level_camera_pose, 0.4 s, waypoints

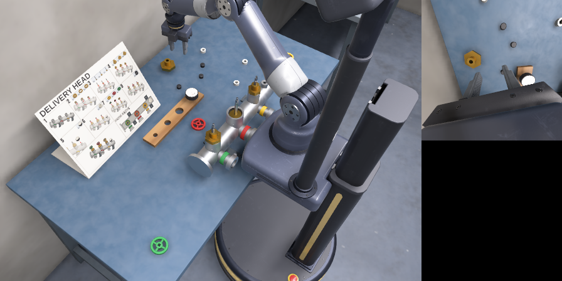R -112 1079 1233, 3 100 4, 92 -1 -39, 48. Base. Camera 2026, 1 81 58, 100 -2 0
R472770558503600504592499461048 B500500500

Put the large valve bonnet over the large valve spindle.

R457783570501600506599499486048
